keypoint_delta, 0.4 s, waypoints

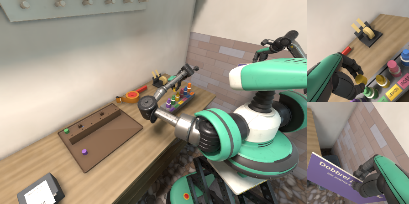R 681 375 856, 0 100 0, -1 0 100, 0, tips 16 39 124, 25 51 126, 5 52 125, -10 43 56, -22 42 51. L 165 550 834, 3 100 4, 56 1 -83, 16, tips 14 -30 124, 24 -61 126, 5 -61 125, -10 -42 56, -22 -42 51. Base. Camera 717, 1 63 77, 100 -2 0

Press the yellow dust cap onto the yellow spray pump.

R500500500t503521491i496489495m500492496r500499500l500500500 L530522518490499511508499487t501479493i498510496m500509495r500500500l501500500 B500500500
